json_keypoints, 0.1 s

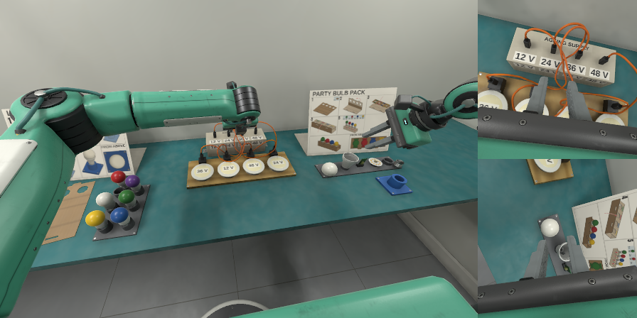R 494 -471 227, 50 23 -83, 87 -13 48, 28. L 685 -88 185, 65 3 -75, 5 -100 0, 28. Base. Camera 137 -16 539, 73 -11 -68, -15 -99 0
{"right": {"points": [434.0, -498.9, 326.8, 473.0, -467.7, 215.1, 514.7, -473.9, 238.2]}, "left": {"points": [606.8, -92.0, 276.0, 686.6, -111.9, 185.4, 684.2, -63.7, 185.5]}, "base": [0.0, 0.0, 0.000]}

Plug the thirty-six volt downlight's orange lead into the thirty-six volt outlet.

{"right": {"points": [433.8, -498.9, 326.9, 472.7, -467.7, 215.1, 514.4, -473.9, 238.3]}, "left": {"points": [564.7, -54.8, 301.6, 639.7, -74.0, 206.8, 636.8, -25.8, 207.1]}}
